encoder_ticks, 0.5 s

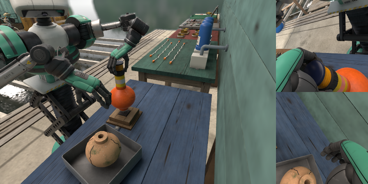R joints 61 57 -39 119 71 -80 15, 491 -168 1009, 1 0 -100, 82 57 1, 80, tips 15 -1 124, 21 95 126, 3 94 126, -12 95 121, -27 94 107. L joints 108 41 -92 94 134 -87 -79, 423 80 1025, 0 1 -100, 67 74 0, 43, tips 15 -20 124, 21 -79 126, 3 -76 125, -12 -71 121, -27 -74 109. Torso joints 236. Base. Camera 868 -473 1335, -45 72 -53, 86 51 -3
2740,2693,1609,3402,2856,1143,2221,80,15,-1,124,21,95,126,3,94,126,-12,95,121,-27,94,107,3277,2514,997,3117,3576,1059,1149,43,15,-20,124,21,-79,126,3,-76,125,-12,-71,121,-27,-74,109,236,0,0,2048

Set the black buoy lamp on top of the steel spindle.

2741,2694,1611,3404,2858,1142,2222,80,15,-1,124,21,94,126,4,94,126,-12,94,122,-28,96,107,3339,2288,909,2969,3539,737,538,28,17,-35,121,21,-70,125,3,-72,124,-12,-71,121,-27,-74,109,234,0,0,2048
